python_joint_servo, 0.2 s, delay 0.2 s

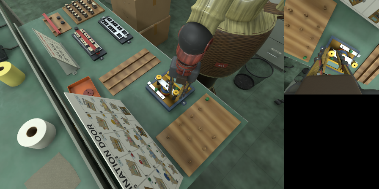R joints 27 11 39 100 0 30 -21, 468 -222 98, 0 0 -100, -9 -100 0, 32. Torso joints 310. Base. Camera 784 -268 635, -44 -15 -88, -24 97 -4
arm.servo_j([0.469, 0.192, 0.681, 1.738, -0.005, 0.527, -0.375])
arm.gripper.move(0.032)
torso.move(0.310)
base.move(0.000, 0.000, 0.000)

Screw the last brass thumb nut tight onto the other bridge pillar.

arm.servo_j([0.470, 0.193, 0.680, 1.738, -0.001, 0.527, -1.261])
